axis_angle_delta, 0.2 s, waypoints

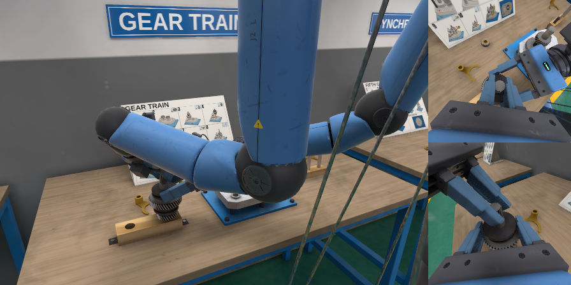R 422 275 121, 27 86 -43, 95 -30 0, 68. L 426 280 163, 43 -48 -77, -74 -67 0, 22. Base. Camera -225 417 493, 86 -37 -35, -40 -92 -1

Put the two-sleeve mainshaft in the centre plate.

right position: 0.0 0.1 1.9; rotation: 0.73 -0.67 -0.14 0.9; gripper: 5.8
left position: -0.1 -0.1 1.8; rotation: -0.04 -0.99 -0.14 0.5; gripper: 0.0
base: 0.0 0.0 0.0
